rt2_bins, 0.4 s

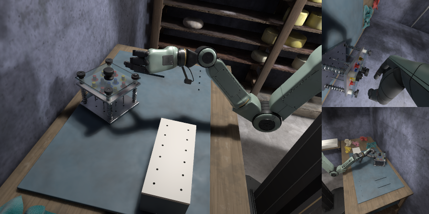R 722 -15 1089, 89 -36 -28, 42 89 19, 20, tips 19 29 148, 20 84 149, 8 52 88, -13 49 79. Base. Camera 547 664 1493, 5 -75 -66, -98 -17 12

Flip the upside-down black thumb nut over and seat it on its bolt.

0 117 133 118 98 100 146 203 128 125 129 128 130 129 128 128 129 128 128 129 128 128 128
